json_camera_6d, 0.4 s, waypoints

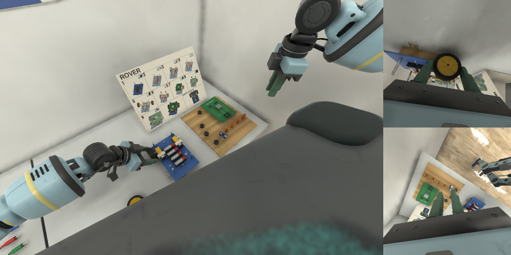R 260 -123 467, 0 59 81, -10 80 -59, 19. L -179 118 617, 48 14 87, -64 -62 45, 64. Base. Camera 1371, 0 -59 -81
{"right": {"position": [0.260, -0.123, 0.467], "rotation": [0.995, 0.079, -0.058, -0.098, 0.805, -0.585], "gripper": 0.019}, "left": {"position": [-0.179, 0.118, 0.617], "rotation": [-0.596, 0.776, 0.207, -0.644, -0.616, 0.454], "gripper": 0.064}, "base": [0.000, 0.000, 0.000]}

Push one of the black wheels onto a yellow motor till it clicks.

{"right": {"position": [0.261, -0.123, 0.469], "rotation": [0.995, 0.079, -0.057, -0.098, 0.804, -0.587], "gripper": 0.019}, "left": {"position": [-0.167, 0.110, 0.622], "rotation": [-0.590, 0.775, 0.224, -0.642, -0.619, 0.452], "gripper": 0.054}, "base": [0.000, 0.000, 0.000]}
